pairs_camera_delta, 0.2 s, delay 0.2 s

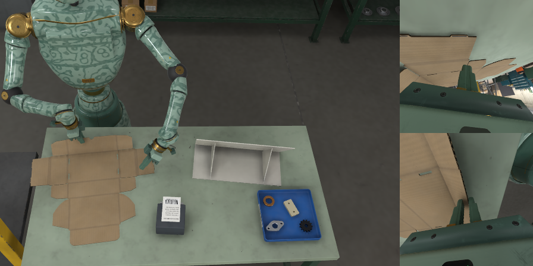R -557 29 1945, 14 56 82, -17 -80 58, 13. L -265 155 1898, -61 71 36, 19 57 -80, 0. Base. Camera 1699, 7 -58 -81

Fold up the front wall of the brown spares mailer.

R: position x=-1 y=+1 z=+4 rotation rx=+1.1 ry=-0.1 rz=+0.5 grip=-6 | L: position x=-72 y=-2 z=-17 rotation rx=+3.2 ry=+1.3 rz=-1.0 | base forward=+0 left=+0 turn_left=+0.0
